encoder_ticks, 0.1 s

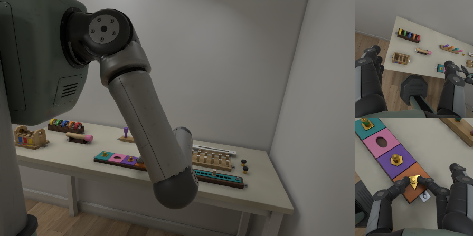R joints -26 30 11 118 -56 -26 111, 412 -241 38, 52 45 -73, 74 -67 11, 11, tips 0 -16 144, 23 78 145, 0 13 146, -23 88 141. L joints 44 122 -27 139 -46 14 -127, 431 383 439, 62 -18 -77, 2 -97 25, 126, tips 0 76 145, 23 -74 147, 0 -74 147, -23 -74 147. Torso joints 814. Base. Camera -411 -427 520, 95 6 -30, 9 -99 9
1754,2385,2176,3391,1412,1753,3310,11,0,-16,144,23,78,145,0,13,146,-23,88,141,2554,3435,1739,3633,1523,2212,607,126,0,76,145,23,-74,147,0,-74,147,-23,-74,147,814,0,0,2048

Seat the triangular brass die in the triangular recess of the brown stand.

1754,2385,2176,3390,1413,1751,3308,10,0,-17,144,23,77,145,0,13,145,-23,87,141,2553,3434,1741,3633,1522,2212,607,126,0,76,145,23,-74,147,0,-74,147,-23,-74,147,814,0,0,2048
